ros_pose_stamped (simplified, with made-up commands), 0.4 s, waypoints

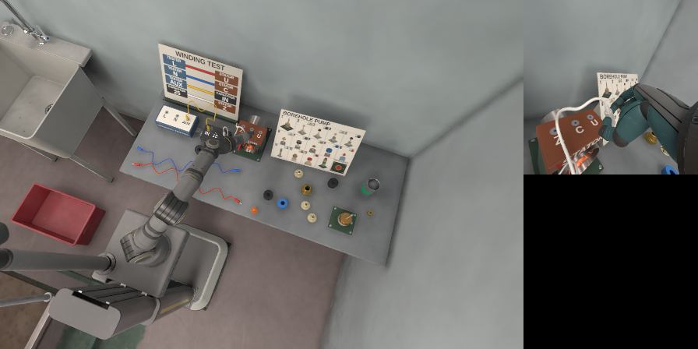R 645 -193 234, 54 1 -84, 45 -85 28, 3, tips 15 28 90, 15 48 91, 5 38 53. Base. Camera 127 -429 1416, 30 9 -95, 34 -94 2
pose: {position: {x: 0.6454, y: -0.1931, z: 0.2342}, orientation: {x: 0.922, y: 0.264, z: 0.274, w: 0.071}}
gripper: {position: 0.0029}
thumb: {thumb_x: 0.0148, thumb_y: 0.0276, thumb_z: 0.0898}
index: {index_x: 0.0154, index_y: 0.0482, index_z: 0.0911}
middle: {middle_x: 0.0052, middle_y: 0.0379, middle_z: 0.0526}
base: {forward: 0.0000, left: 0.0000, turn_left: 0.000}

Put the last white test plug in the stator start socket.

pose: {position: {x: 0.7082, y: -0.1733, z: 0.2386}, orientation: {x: 0.890, y: 0.206, z: 0.406, w: -0.037}}
gripper: {position: 0.0000}
thumb: {thumb_x: 0.0156, thumb_y: 0.0404, thumb_z: 0.0840}
index: {index_x: 0.0175, index_y: 0.0362, index_z: 0.0852}
middle: {middle_x: 0.0052, middle_y: 0.0380, middle_z: 0.0525}
base: {forward: 0.0000, left: -0.0001, turn_left: 0.000}
